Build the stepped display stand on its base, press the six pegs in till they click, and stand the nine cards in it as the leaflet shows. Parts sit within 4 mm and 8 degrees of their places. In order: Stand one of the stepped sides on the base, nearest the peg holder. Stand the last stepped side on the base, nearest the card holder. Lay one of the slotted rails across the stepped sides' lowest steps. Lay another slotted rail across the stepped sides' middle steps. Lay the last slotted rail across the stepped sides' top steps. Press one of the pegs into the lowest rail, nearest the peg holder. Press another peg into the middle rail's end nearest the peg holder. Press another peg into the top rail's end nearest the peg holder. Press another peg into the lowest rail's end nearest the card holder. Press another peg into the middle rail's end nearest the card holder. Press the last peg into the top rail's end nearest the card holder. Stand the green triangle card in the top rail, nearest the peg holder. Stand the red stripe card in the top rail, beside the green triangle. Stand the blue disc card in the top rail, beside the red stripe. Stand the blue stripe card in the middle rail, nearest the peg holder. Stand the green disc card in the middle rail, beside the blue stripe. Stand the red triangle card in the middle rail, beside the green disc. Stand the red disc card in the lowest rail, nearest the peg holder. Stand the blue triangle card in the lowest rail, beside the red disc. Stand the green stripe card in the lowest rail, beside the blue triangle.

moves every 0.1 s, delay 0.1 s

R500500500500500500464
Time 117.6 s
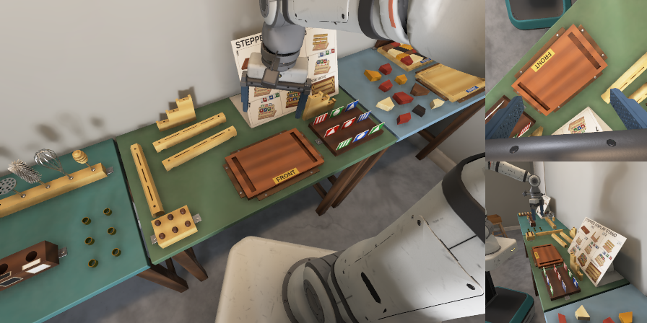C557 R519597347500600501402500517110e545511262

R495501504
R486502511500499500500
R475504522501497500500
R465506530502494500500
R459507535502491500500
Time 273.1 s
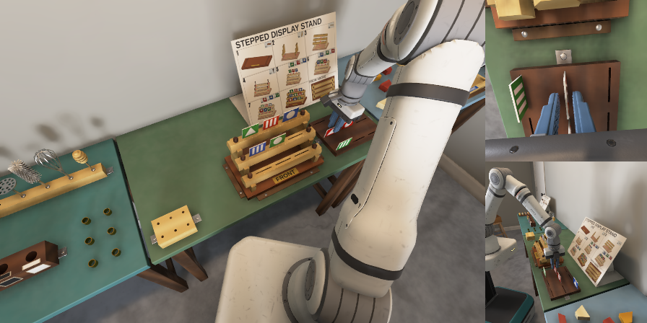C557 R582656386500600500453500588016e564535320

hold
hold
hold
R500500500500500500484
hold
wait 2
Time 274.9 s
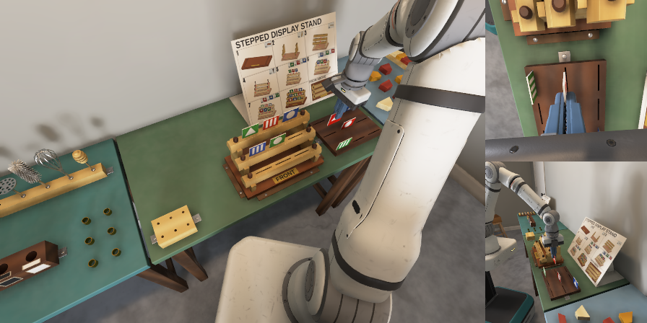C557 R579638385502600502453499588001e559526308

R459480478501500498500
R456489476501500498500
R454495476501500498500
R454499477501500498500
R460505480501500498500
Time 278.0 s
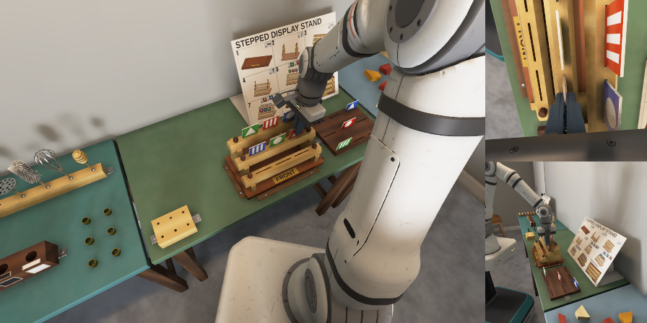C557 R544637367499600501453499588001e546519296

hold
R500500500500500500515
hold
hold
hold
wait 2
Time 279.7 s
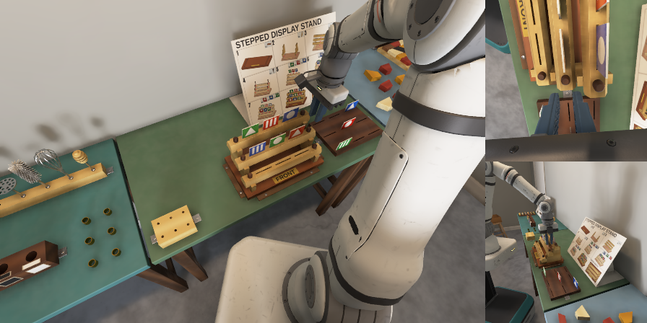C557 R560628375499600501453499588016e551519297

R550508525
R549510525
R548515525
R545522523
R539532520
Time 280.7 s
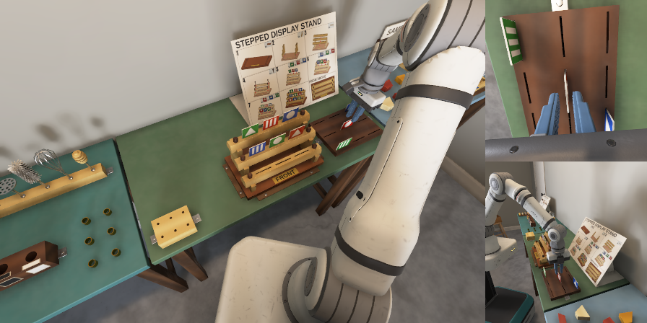C557 R598652395499600500453500588016e572541324

R500511500
hold
hold
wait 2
R499500500500500500484
hold
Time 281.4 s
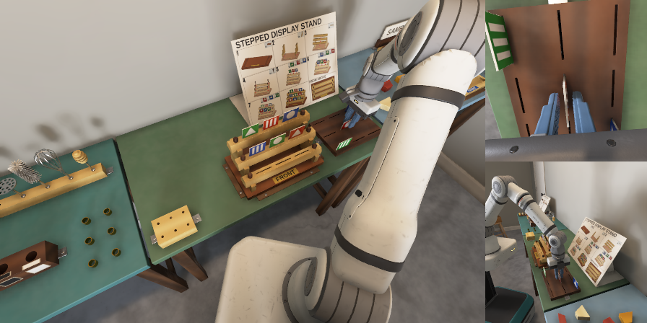C557 R599658395500600501453499588016e573543326

hold
hold
R500498499
R500488499
R499477498
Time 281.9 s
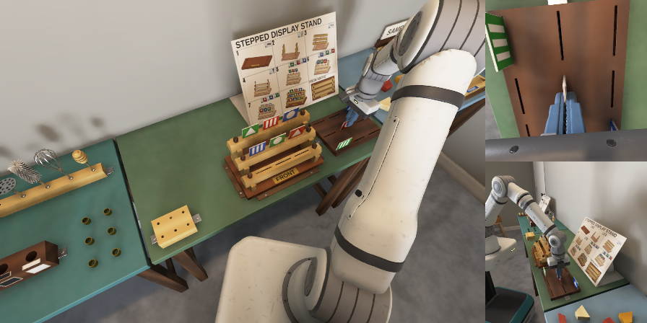C557 R598658395500600501453499588002e572543326

R494464492
R485458483
R475462472501500499500
R468473463501500498500
R464484459
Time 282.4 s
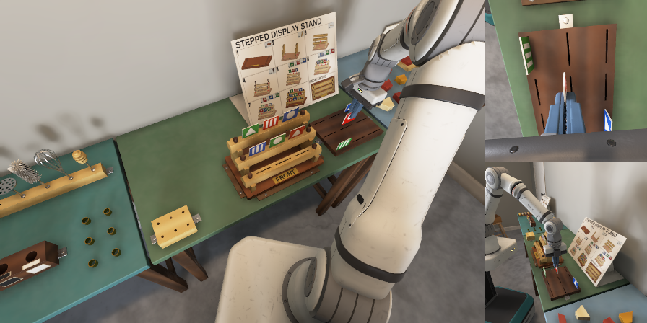C557 R593642389500600501453499588001e567532315

R462490458500500499500
R460494457500500499500
R458496458500500498500
R455497461501500498500
R453497465
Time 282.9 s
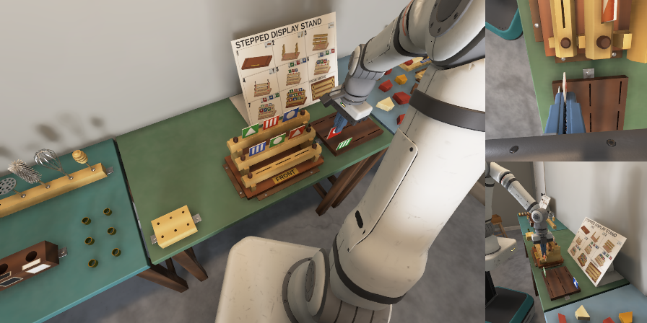C557 R573636367504600503453499588001e555519296

R451497468500500499500
R449497472500500499500
R447497476500500499500
R445497478501500499500
R445499480501500499500
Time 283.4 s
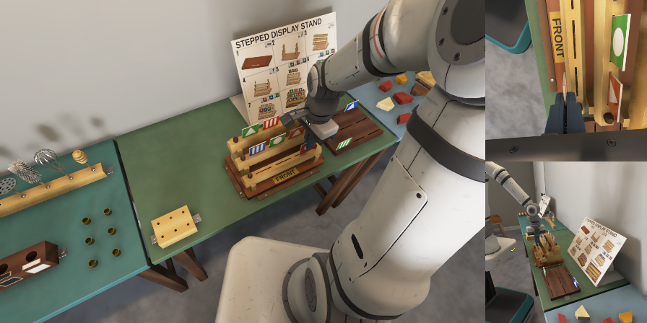C557 R550635352506600504453499588001e546514280

R445501481
R450505483500500500500
R457509485
R472514491
R487516497
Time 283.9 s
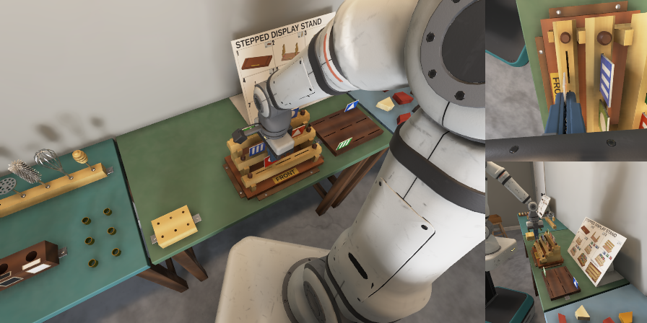C557 R522637341509599506453499588001e539513276

R497511500
R499504500500500500500
hold
hold
R500500501
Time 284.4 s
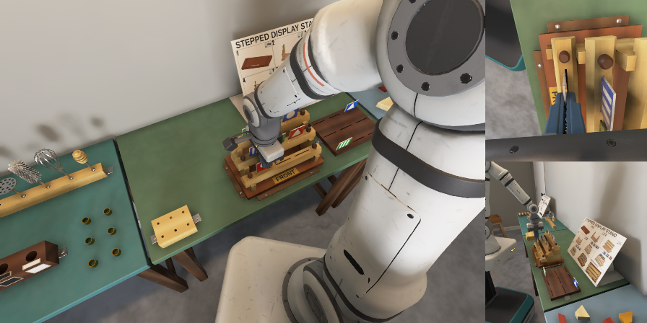C557 R518641340508599506453499588001e537514279

R500502500
R500505500
R499506500
hold
R499501501
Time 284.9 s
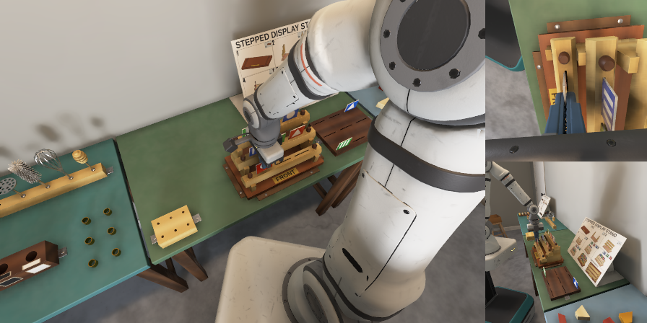C557 R518643340508599506453499588001e536514281

R498501502
hold
R499502500
R500502498500501501500
R500503498499501502500
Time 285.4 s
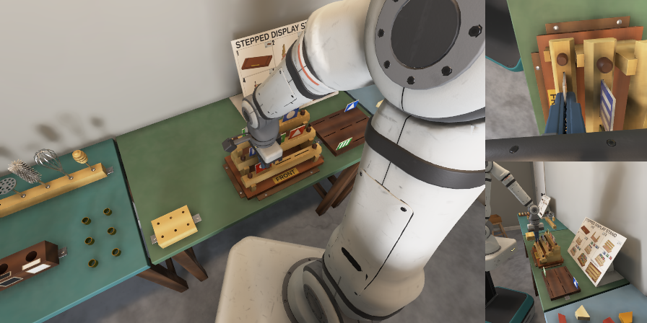C557 R518643340508599505453499588001e536514281

R501504500498500503500
R501505501498500504500
R501505501498500505500
R502505501498500505500
R501504501498500504500
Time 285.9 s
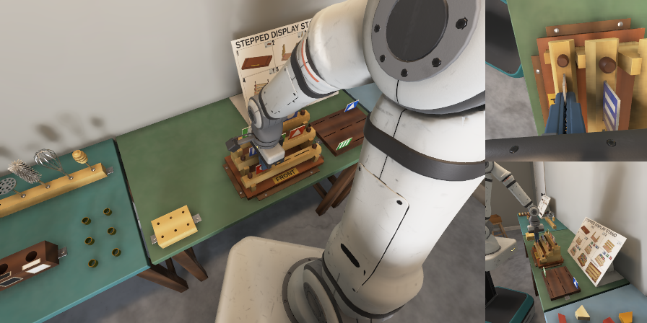C557 R518645340504600503454499589001e537515283

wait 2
R500500500
hold
R501500500500500500515
hold
R500500500
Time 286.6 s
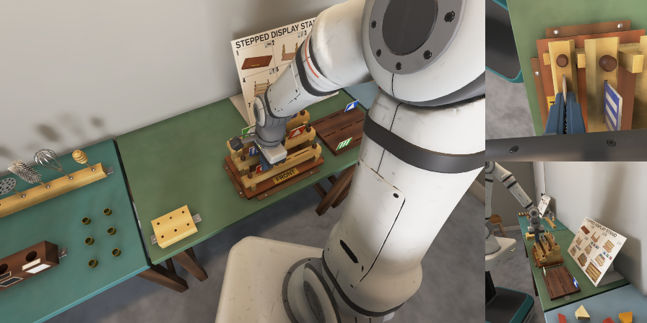C557 R518646341499600501454499589001e537515285

hold
hold
hold
hold
hold
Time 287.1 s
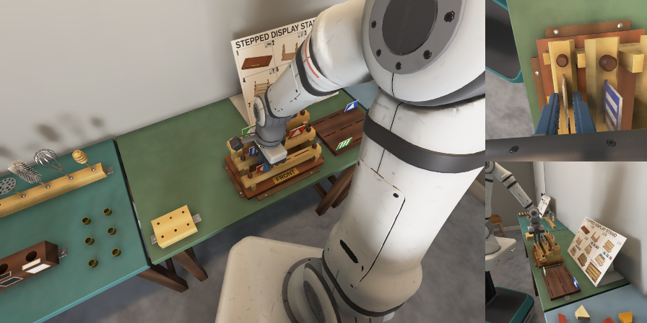C557 R518646341499600501454499589016e537515285

hold
R500489500
R503478501
R516473508
R531477517
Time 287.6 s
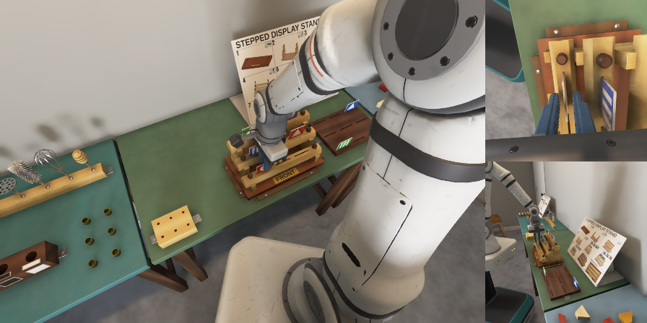C557 R519642341499600501454499589016e538514282

R543486525
R549494527
R552499529
R552502530
R551503531
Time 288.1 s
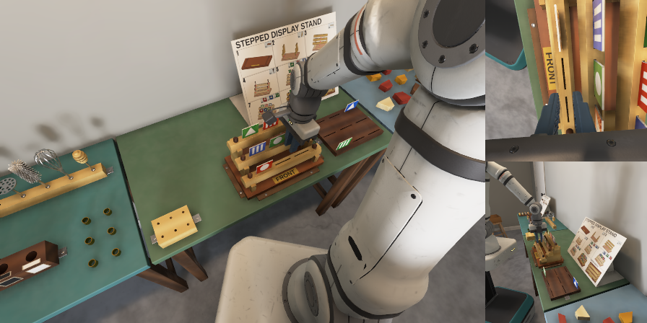C557 R540635353499600501454499589016e545514284

R550503532
R549503534
R548503536
R546503538
R545503540
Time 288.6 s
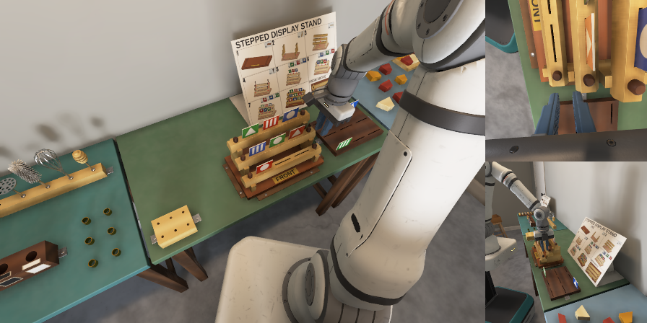C557 R565637369499600501454499589016e553520298

R543503541
R541503543
R539503545
R537503546
R536505546
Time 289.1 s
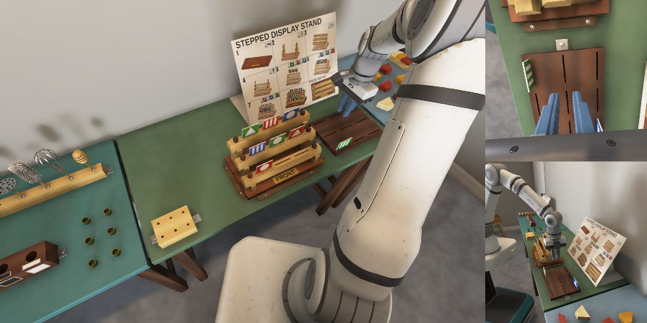C557 R587638391499600500454499589016e564531315

R535509546
R534516545
R530524541
R521533529
R512538516
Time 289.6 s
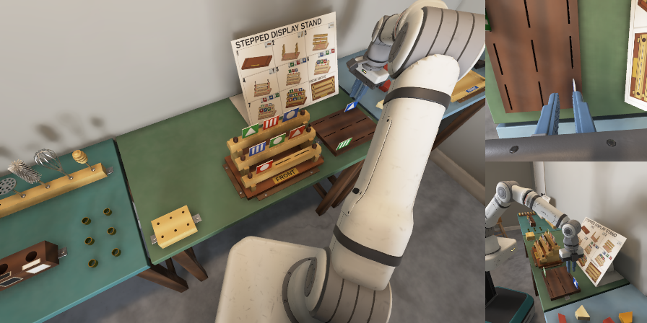C557 R604644414499600500454500589016e574551333

R504533506
R501523502
R500511500501499500500
R499504500
hold
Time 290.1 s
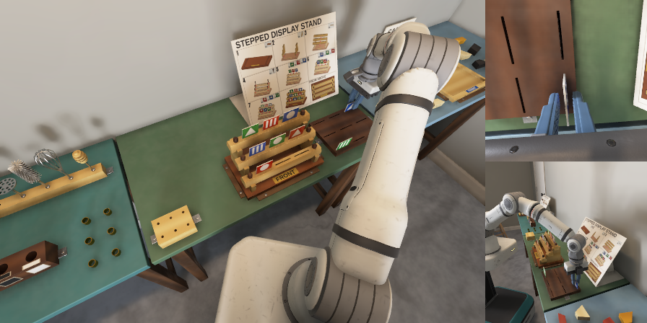C557 R607658418500600501453499588016e578562338

hold
hold
R500500499500500500484
hold
hold
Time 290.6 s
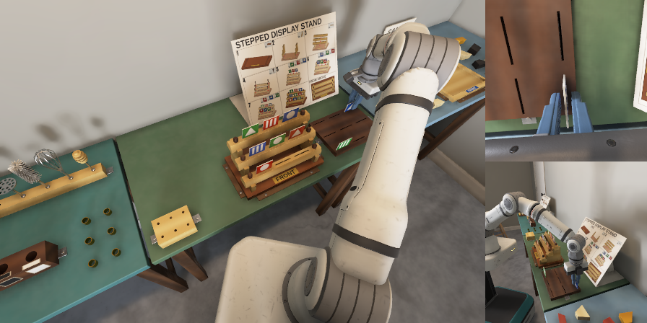C557 R607658418500600501453499588009e577561338

R500499500
hold
hold
R500498500
R500490500
R499479499
